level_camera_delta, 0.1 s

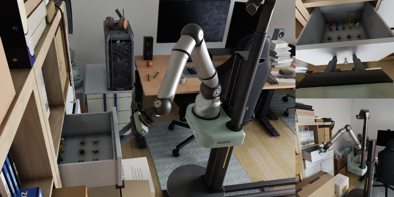R -78 746 849, -73 67 -13, -17 0 99, 49. Base. Camera 1770, 2 54 84, 100 -4 0

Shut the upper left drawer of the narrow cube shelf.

R455500494500500500501 B500500500
